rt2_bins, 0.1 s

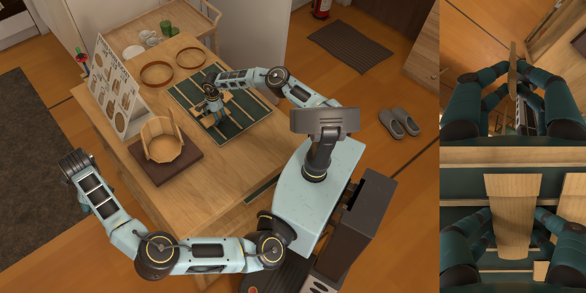R 607 -298 33, 0 0 -100, 95 -33 0, 51, tips 19 -33 131, 19 34 131, -19 33 131, -19 -33 131. L 545 362 346, -2 4 -100, 32 -95 -4, 4, tips 19 10 130, 19 -10 131, -19 -9 131, -19 11 130. Base. Camera -45 538 1328, 34 -45 -82, -83 -55 -5

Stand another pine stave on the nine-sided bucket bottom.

0 127 129 136 127 129 124 173 128 128 128 128 128 128 128 128 128 128 128 128 128 128 128 128 128 128 255 128 128 128 128 128 128 128 128 128 128 128 128 128 128 128
